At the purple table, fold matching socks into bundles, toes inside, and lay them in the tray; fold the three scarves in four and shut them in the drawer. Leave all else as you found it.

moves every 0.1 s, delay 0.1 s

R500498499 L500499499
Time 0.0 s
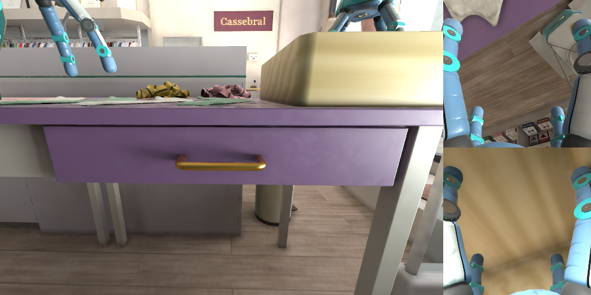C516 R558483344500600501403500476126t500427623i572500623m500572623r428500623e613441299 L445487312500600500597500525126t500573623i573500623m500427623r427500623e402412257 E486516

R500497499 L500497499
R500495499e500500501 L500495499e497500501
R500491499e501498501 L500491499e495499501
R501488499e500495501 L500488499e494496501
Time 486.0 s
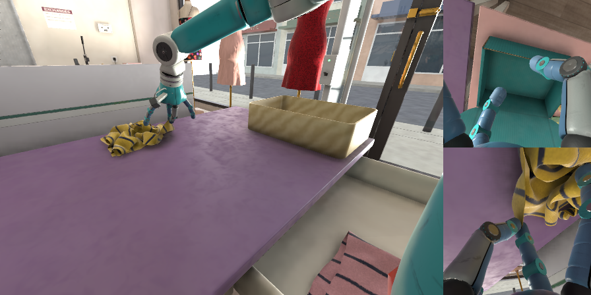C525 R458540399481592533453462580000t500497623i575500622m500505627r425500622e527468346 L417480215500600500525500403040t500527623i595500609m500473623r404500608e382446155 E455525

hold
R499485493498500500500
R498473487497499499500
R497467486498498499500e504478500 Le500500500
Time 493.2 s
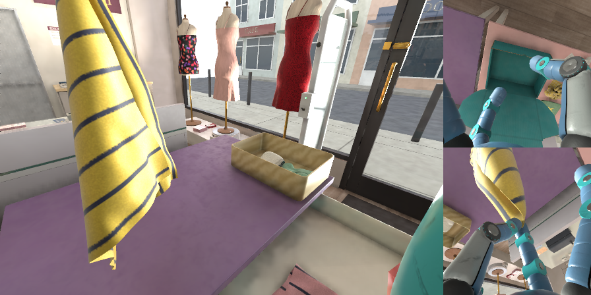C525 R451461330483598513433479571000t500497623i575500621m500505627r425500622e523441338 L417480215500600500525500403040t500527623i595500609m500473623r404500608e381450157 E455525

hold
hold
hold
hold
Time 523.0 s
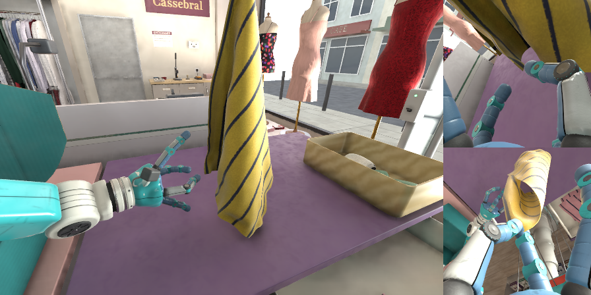C524 R505466351495599512547513413000t500498623i575500621m500505627r425500622e571441322 L481554342579507561561500421027t500521623i595500609m500480623r408500612e417506256 E475524

Li501500500r497500497
Lr497500497
Lr498500498
hold
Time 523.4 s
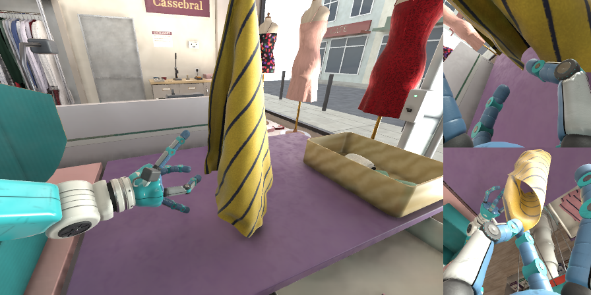C524 R505466351495599512547513413000t500498623i575500621m500505627r425500622e571441322 L481554342579507561561500421030t500522623i597500608m500479623r405500609e417506256 E475524

hold
hold
L504499503
L509499506
L511499507
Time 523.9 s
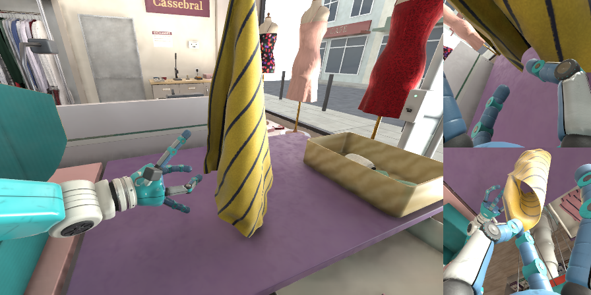C524 R505466351495599512547513413000t500498623i575500621m500505627r425500622e572441322 L482554344579507561561500421030t500522623i597500608m500479623r404500609e418506256 E475524

L511499507
L510499506
L510500506
L510500507
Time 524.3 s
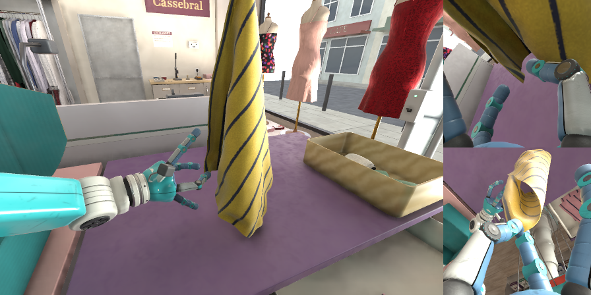C524 R505466351495599512547513413000t500498623i575500621m500505627r425500622e571441322 L487554347579507561561500421030t500522623i597500608m500479623r404500609e426507258 E475524

L510499506e526506500
L506498503e515504501
Le504502501
hold
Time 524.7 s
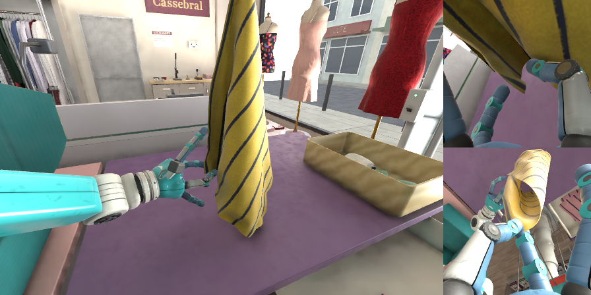C524 R505466351495599512547513413000t500498623i575500621m500505627r425500622e571441322 L490554349579507561561500421030t500522623i597500608m500479623r404500609e436509258 E475524

L500499499
Lt500498500m500502500
Lt500494500m500505500
hold
Lt500494500m500505500
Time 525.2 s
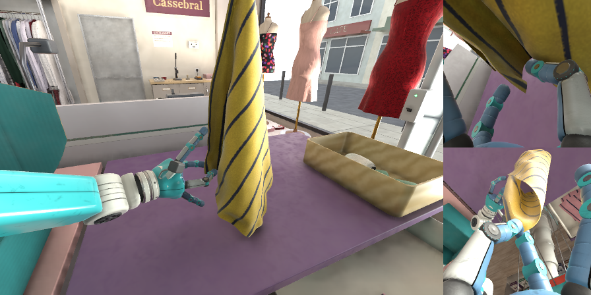C524 R505466351495599512547514413000t500498623i575500621m500505627r425500622e571441322 L490554349579507561561500421026t500520623i597500608m500480623r404500609e436509258 E475524

Lt500494500m500505500
Lt500495500m500505500
Lt500494500m500505500
Lt500494500m500505500
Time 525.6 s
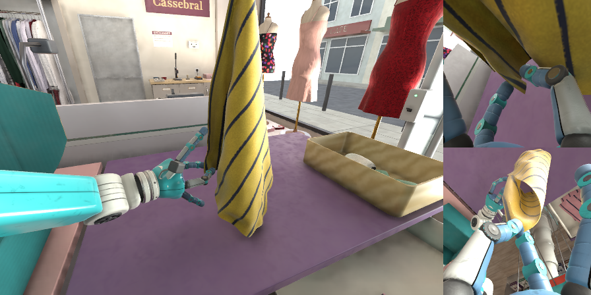C524 R505466351495599512547513413000t500498623i575500621m500505627r425500622e571441322 L490554349579507561561500421013t500512623i597500608m500486623r404500609e436509258 E475524

Lt500494500m500506500
Lt500494500m500506500
Lt500495500m500506500
Lt500494499m500507500
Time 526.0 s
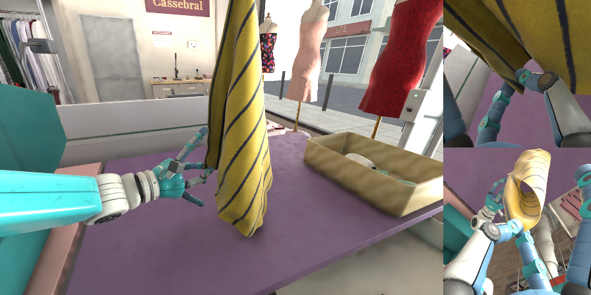C524 R505466351495599512547513413000t500498623i575500621m500505627r425500622e571441322 L490554349579507561561500421001t500505624i597500608m500491624r404500609e436509258 E475524

Lt500494499m500509501
Lm500510499
Lt500488493i498500501m500518490r501500501
Lt500479486i495500504m500534478r505500504
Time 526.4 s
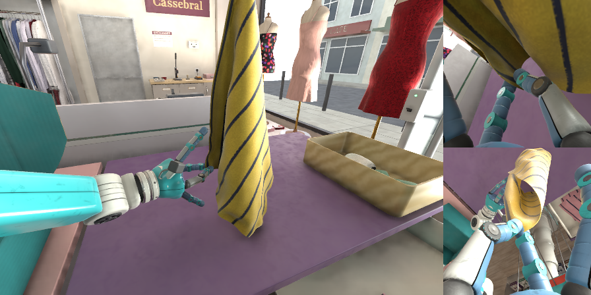C524 R505466351495599512547513413000t500498623i575500621m500505627r425500622e571441322 L490554349579507561561500421000t500504625i597500608m500492629r404500609e436509258 E475524

Lt500471478i495500504m500544464
Lt500472478i495500504m500545464r505500504
Li495500504r505500504
Li495500504r505500504
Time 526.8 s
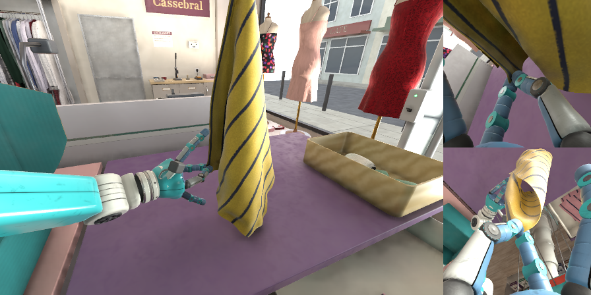C524 R505466351495599513547514413000t500498623i575500621m500505627r425500622e571441322 L490554349579507561561500421000t500501624i592500612m500493628r408500612e436509258 E475524

Li494500504r506500504
L501498499i494500504r506500504
Li494500504r506500504
Li494500503r506500503
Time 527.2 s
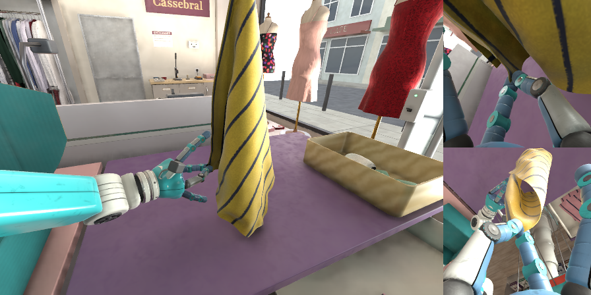C524 R505466351495599512547513413000t500498623i575500621m500505627r425500622e571441322 L490554349579507561561500421000t500502624i585500617m500494628r415500617e436509258 E475524

Li494500503r505500503
Li495500503 B500500493
Li495500502r504500502 B500500477
Lr502500501 B500500459
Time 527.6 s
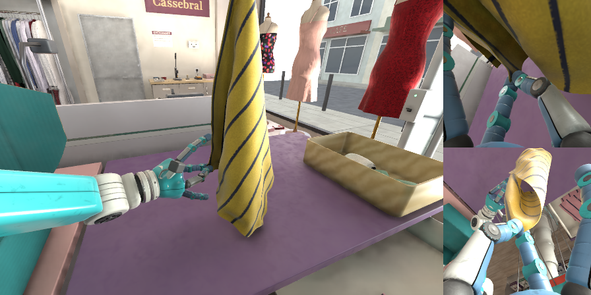C524 R505466351495599512547513413000t500498623i575500621m500505627r425500622e571441322 L490554349579507561561500421000t500502624i579500620m500494628r420500620e436509258 E475524

R503498498 L503498498 B500498449
Lr501500500 B500496448
B500494456
Lr501500500 B500493471
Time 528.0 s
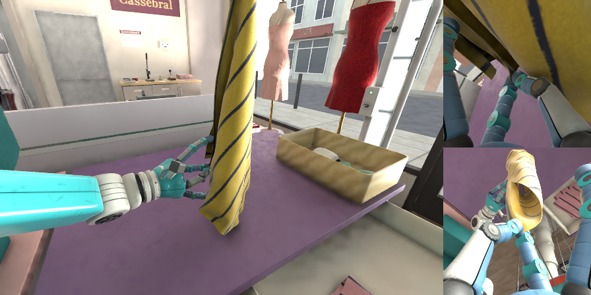C524 R505466350495599513547514413000t500498623i575500621m500505627r425500622e571441323 L490554349579507561561500421000t500501624i575500622m500494628r423500621e436509258 E475524

Lr501500501
R499498498 L499498499
hold
hold
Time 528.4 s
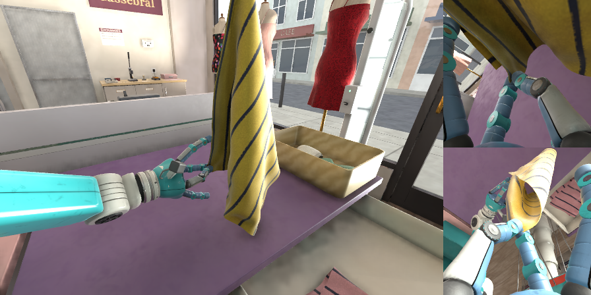C524 R505466350495599512547513413000t500498623i575500621m500505627r425500622e572441322 L490554349579507561561500421000t500501624i575500622m500494628r424500622e436509258 E475524

Lr499500499
hold
Lr499500499
Lr501500500
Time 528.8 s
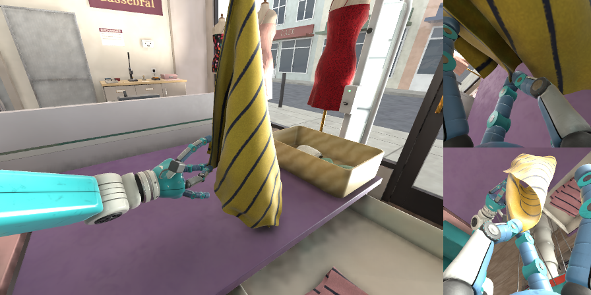C524 R505466350495599512547513413000t500498623i575500621m500505627r425500622e571441322 L490554349579507561561500421000t500501624i575500622m500494628r424500622e436509258 E475524

hold
hold
B500500500
hold
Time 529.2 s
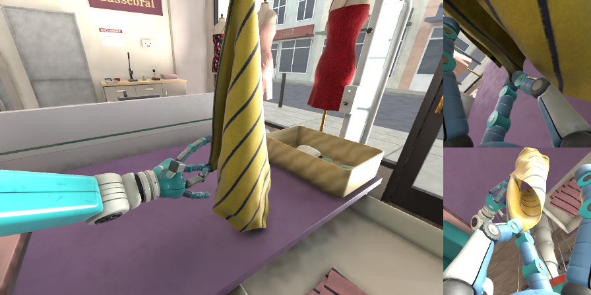C524 R505466350495599512547513413000t500498623i575500621m500505627r425500622e571441322 L490554349579507561561500421000t500501624i575500622m500494628r425500622e436509258 E475524

hold
hold
hold
hold
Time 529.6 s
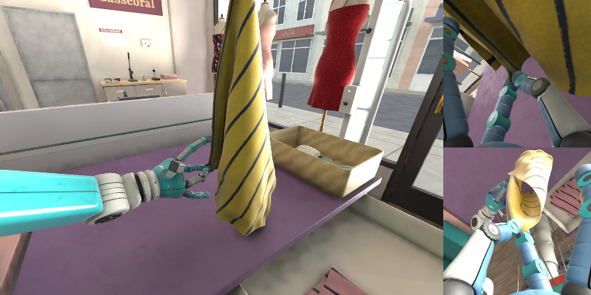C524 R505466350495599512547513413000t500498623i575500621m500505627r425500622e571441322 L490554349579507561561500421000t500501624i575500622m500494628r425500622e436509258 E475524

hold
hold
hold
hold
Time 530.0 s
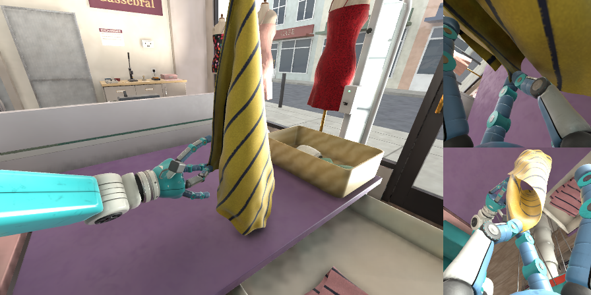C524 R505466350495599512547513413000t500498623i575500621m500505627r425500622e571441322 L490554349579507561561500421000t500501624i575500622m500494628r425500622e436509258 E475524

hold
hold
hold
hold
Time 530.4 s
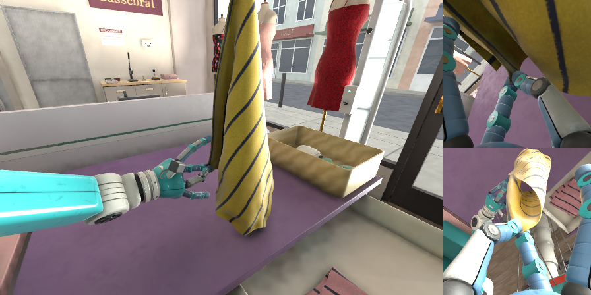C524 R505466350495599512547513413000t500498623i575500621m500505627r425500622e571441322 L490554349579507561561500421000t500501624i575500622m500494628r425500622e436509258 E475524

hold
hold
hold
hold
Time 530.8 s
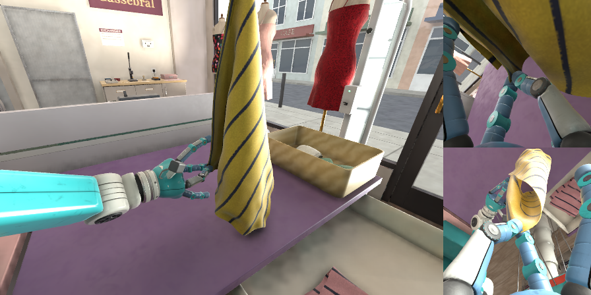C524 R505466350495599512547513413000t500498623i575500621m500505627r425500622e571441322 L490554349579507561561500421000t500501624i575500622m500494628r425500622e436509258 E475524

hold
hold
hold
hold
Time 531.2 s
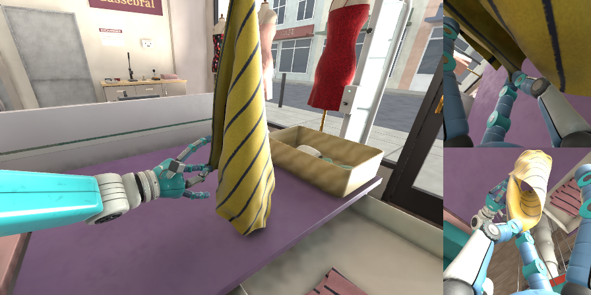C524 R505466350495599512547513413000t500498623i575500621m500505627r425500622e571441322 L490554349579507561561500421000t500501624i575500622m500494628r425500622e436509258 E475524

hold
hold
hold
hold
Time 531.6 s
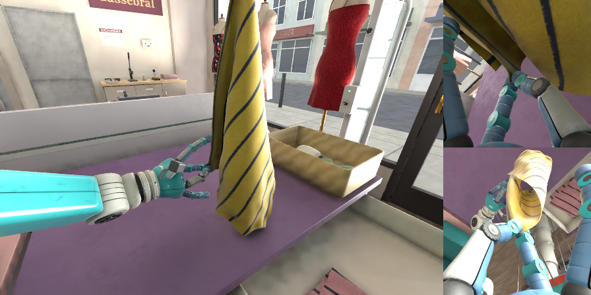C524 R505466350495599512547513413000t500498623i575500621m500505627r425500622e571441322 L490554349579507561561500421000t500501624i575500622m500494628r425500622e436509258 E475524

hold
hold
hold
hold
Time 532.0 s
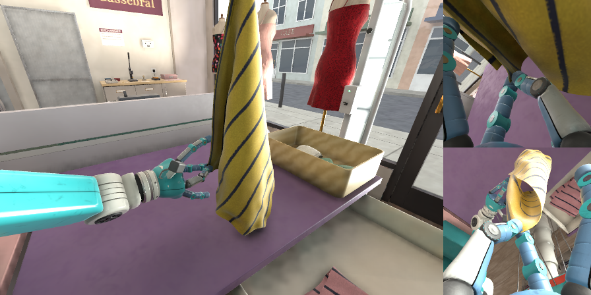C524 R505466350495599512547513413000t500498623i575500621m500505627r425500622e571441322 L490554349579507561561500421000t500501624i575500622m500494628r425500622e436509258 E475524

hold
hold
hold
R500500501 L494496497499499503500
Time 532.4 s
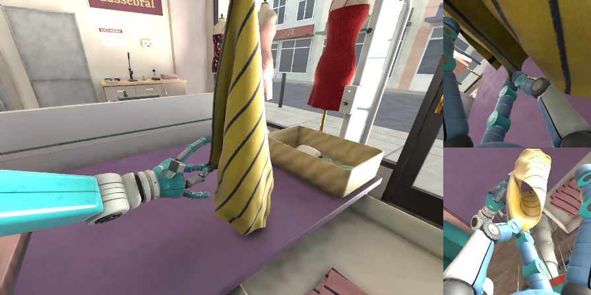C524 R505466350495599512547513413000t500498623i575500621m500505627r425500622e571441322 L490554349579507561561500421000t500501624i575500622m500494628r425500622e436509258 E475524

R499501503500499500500 L489492495498498506500
R498501505 L486489493498497508500
R499501505500499500500e500498499 L488489492497497508500
R500502506500498501500e500497499 L484486490496497510500
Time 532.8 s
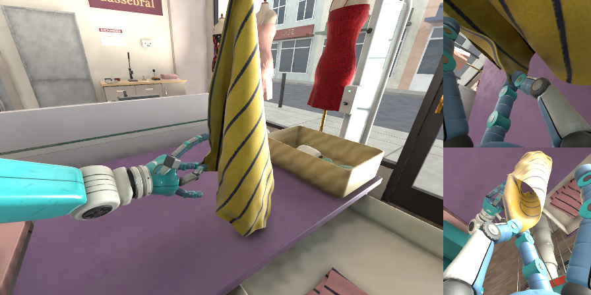C524 R505467352495599512548513413000t500498623i575500621m500505627r425500622e571441323 L486553348576515563564503423000t500501624i575500622m500494628r425500622e422503259 E475524

R499503508e499498499 L477484488495496513500
R497504510500498501500e497499500 L473482487495495515500
R497504511e496502501 L473481486495495516500
R498504511500498500500 L474482486494495516500
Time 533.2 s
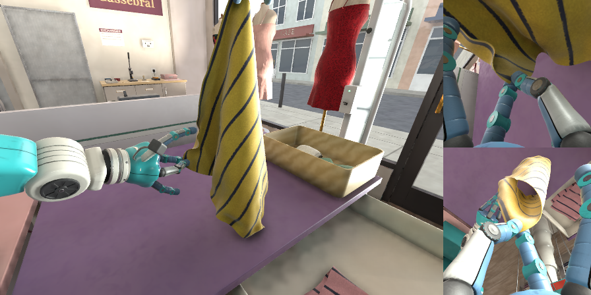C524 R504469356493599512550514415000t500498623i575500621m500505627r425500622e570440322 L476547344567533566567510427000t500501624i575500622m500494628r425500622e404494255 E475524

R498505510500497500500 L474482486494495516500
R498505510 L474479488494495515500
R498505511501498501500 L475478489493496515500
R499504511 L478475491492497515500
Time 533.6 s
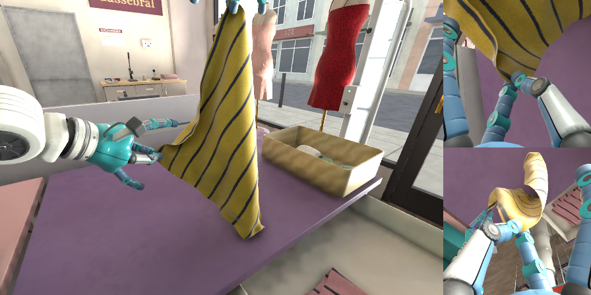C524 R503472361493599511553513416000t500498623i575500621m500505627r425500622e567442323 L464539338552554567569520431000t500501624i575500622m500494628r425500622e391487250 E475524

R499504510500499500500 L480472493490497515500
R499504510500499500500 L481470494489498514500
R499505510500499500500 L480469494489498514500
R499505510500499500500 L481470494489498514500
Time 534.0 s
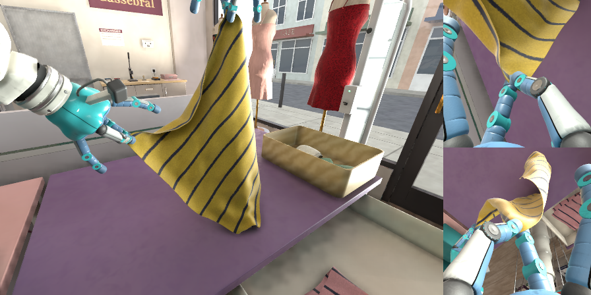C524 R502474367492599511555514417000t500498623i575500621m500505627r425500622e564444324 L453528335535572560567526430000t500501624i575500622m500494628r425500622e390465251 E475524

R498505510501499500500 L480469495490498515500
R499505510501499500500 L480469495490499514500t500475480
R499505510 L480469494489498514500
R498506509500499500500 L483471496489499512500
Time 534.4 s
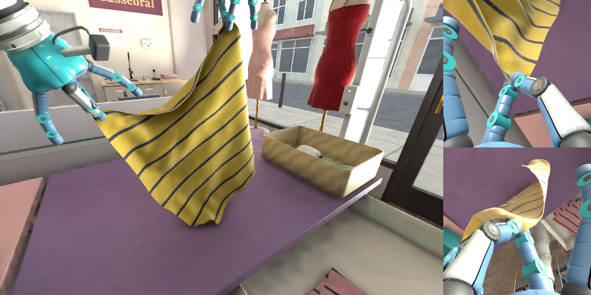C524 R501477371492599512556514418000t500498623i575500621m500505627r425500622e561445324 L444516333516586548563529427000t500500623i575500622m500494628r425500622e393451251 E475524

R497509508 L487473499490500508500
R496511507 L487474501490500506500
R496511507 L487474501489500506500
R497510507 L488474500490500506500
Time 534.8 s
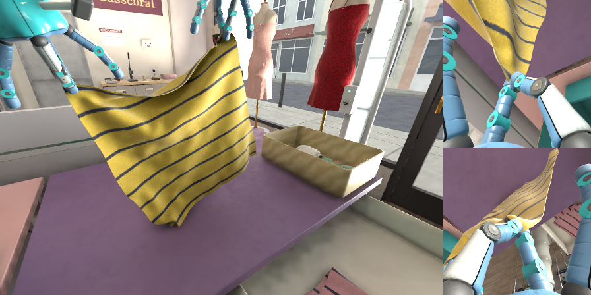C524 R500482375492599511557514419000t500498623i575500621m500505627r425500622e558448325 L436505332503594533559525423000t500500623i575500622m500494628r425500622e397444252 E475524

R497511506 L488475500490500505500e518489507
R497511506 L488475501490500505500
R497511507 L487474501490500506500m500544463
R498507505 L492482500493500504500
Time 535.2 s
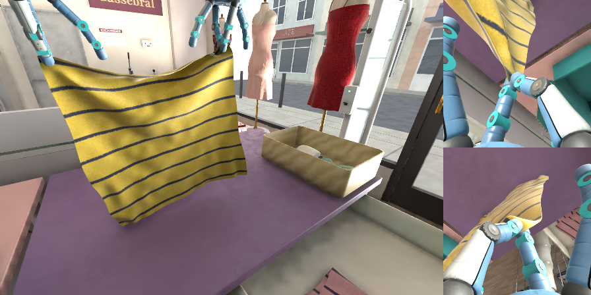C524 R498488379492599511556514419000t500498623i575500621m500505627r425500622e554451325 L431494332496598518557517420000t500500623i575500622m500493628r425500622e405440255 E475524

L497492499
hold
hold
hold
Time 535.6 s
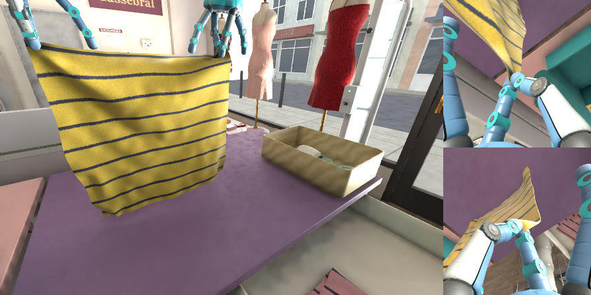C524 R498490380492599511557514419000t500498623i575500621m500505627r425500622e553452325 L428490332492599512556514419000t500500623i575500622m500493628r425500622e409439257 E475524

hold
hold
hold
hold
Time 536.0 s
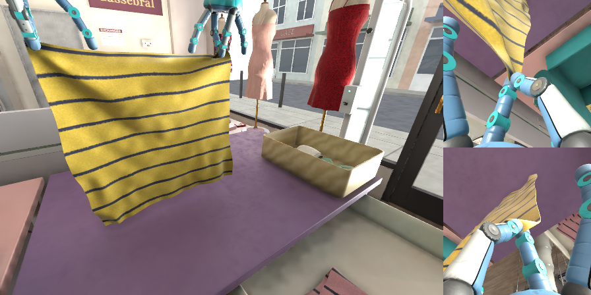C524 R498490380492599511557514419000t500498623i575500621m500505627r425500622e553452325 L428490332492599512556514419000t500500623i575500622m500493628r425500622e409439257 E475524

E503500
E518503
E540506
E553508
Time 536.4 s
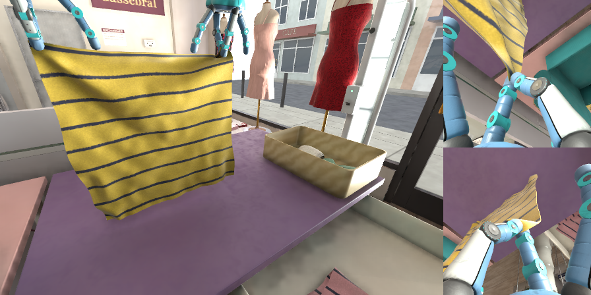C524 R501490380493599512555514418000t500498623i575500621m500505627r425500622e555452324 L430490334492599512555514418000t500500623i575500622m500493628r425500622e410439259 E476524

E546507
hold
hold
hold
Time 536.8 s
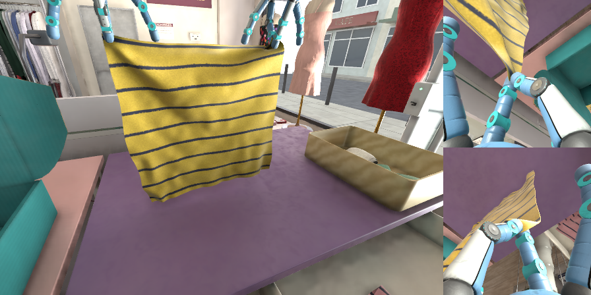C526 R530489377495599513538514409000t500498623i575500621m500505627r425500622e572451311 L452489345495599513538514409000t500500623i575500622m500493628r425500622e417438275 E487526

hold
hold
hold
hold
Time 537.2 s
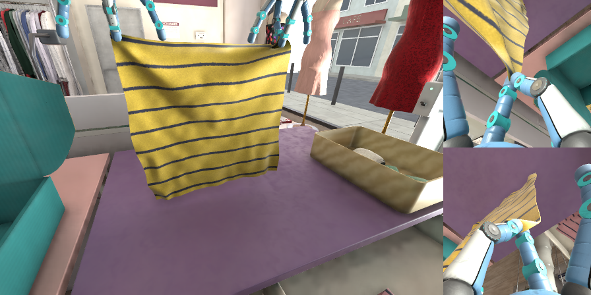C526 R532489377495599513537514408000t500498623i575500621m500505627r425500622e573451310 L453489346495599513537514408000t500500623i575500622m500493628r425500622e418438276 E488526

hold
hold
hold
R501504497 L500504497
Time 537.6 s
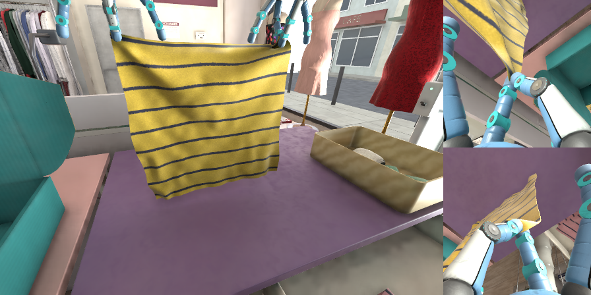C526 R532489377495599513537514408000t500498623i575500621m500505627r425500622e573451310 L453489346495599513537514408000t500500623i575500622m500493628r425500622e418438276 E488526

R503509495 L501510494
R504511494 L502512493
R503511494 L502511494
R503512493 L501510494
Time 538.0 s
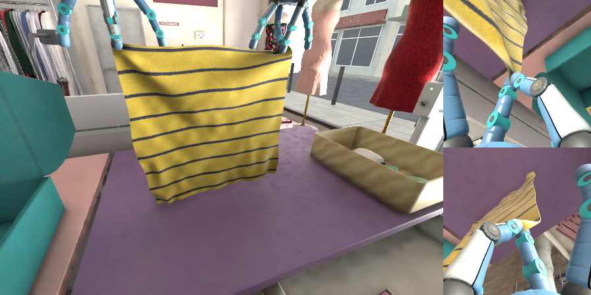C526 R533493376495599513537514408000t500498623i575500621m500505627r425500622e577453310 L454493344495599513537514408000t500500623i575500622m500493628r425500622e416439276 E488526

R503510493 L501510493
R504508491e513503498 L503509491
R505505488e515499497 L504506488
R506504486 L505503486
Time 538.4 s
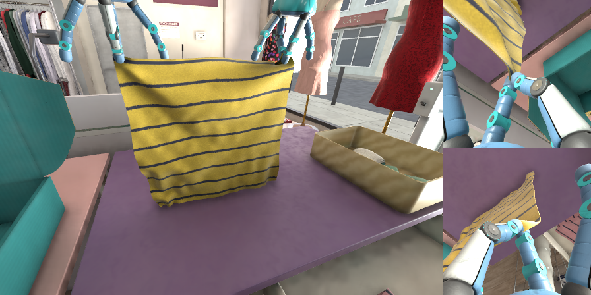C526 R534498373495599513537514408000t500498623i575500621m500505627r425500622e582455310 L455498341495599513537514408000t500500623i575500622m500493628r425500622e413441276 E488526

R506503485 L506502485
R506502484 L506502484e496494497
R506503484 L506503484e496494497
R506504484 L506504484e496496498
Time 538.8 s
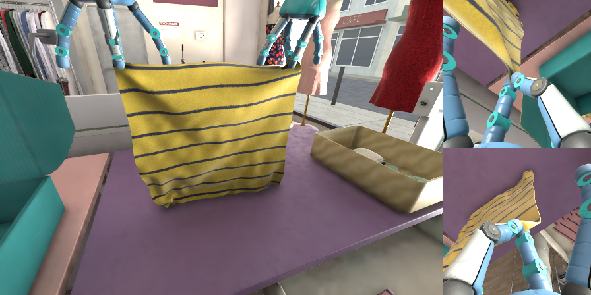C526 R537500367495599513537514408000t500498623i575500621m500505627r425500622e590455308 L457500335495599513537514408000t500500623i575500622m500493628r425500622e411439275 E488526

R507507484 L506507484
R507511483 L507511483
R507514482 L507515482
R507516482 L506516482
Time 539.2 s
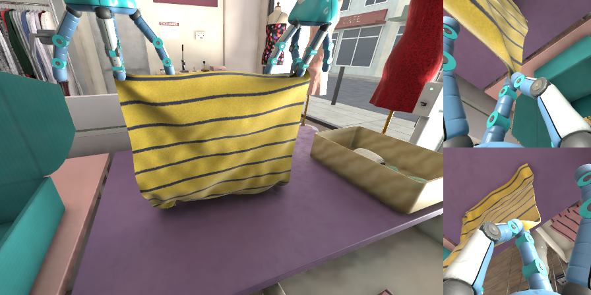C526 R539504360495599513537514408000t500498623i575500621m500505627r425500622e597457306 L460504328495599513537514408000t500500623i575500622m500493628r425500622e409438274 E488526

R507516482 L507516482
R507516482 L507516482
R508517481 L507517482
R507516482 L507516482
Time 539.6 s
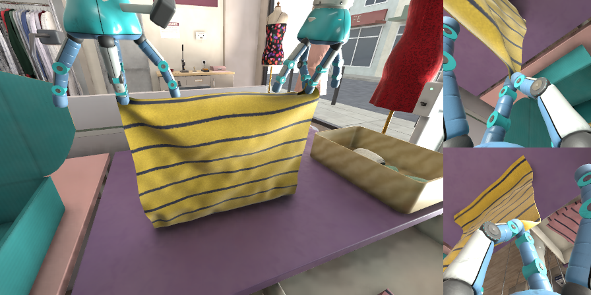C526 R542512352495599513537514408000t500498623i575500621m500505627r425500622e604460303 L463512321495599513537514408000t500500623i575500622m500493628r425500622e407440274 E488526

R507516482 L507516482
R507516482 L507516482e503501501
R507516482 L507516482
R507516482 L507516482
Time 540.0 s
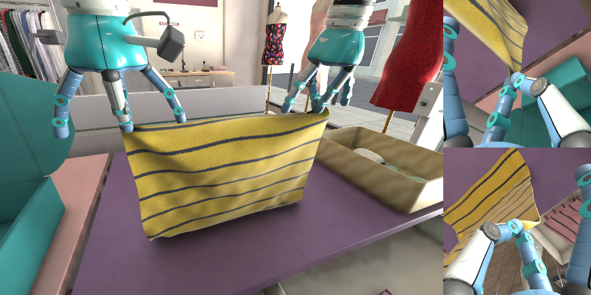C526 R545519345495599513537514408000t500498623i575500621m500505627r425500622e610463300 L466520313495599513537514408000t500500623i575500622m500493628r425500622e408441275 E488526

R507516481 L507516482
R507516482 L507516482
R507516482 L507516482
R507516482 L507517482
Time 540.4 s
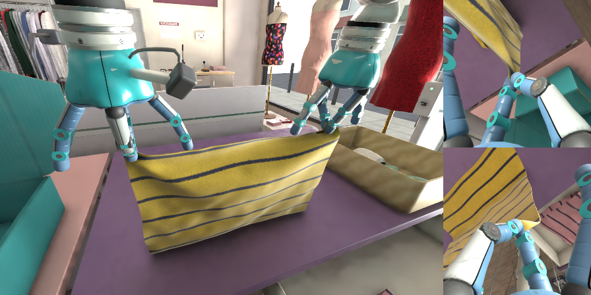C526 R548527337495599513537514408000t500498623i575500621m500505627r425500622e615465297 L469527305495599513537514408000t500500623i575500622m500493628r425500622e409443276 E488526

R507516482 L507516482
R507516483e509503493 L507516482
R507516482e507502494 L507516482
R507516482 L507516483
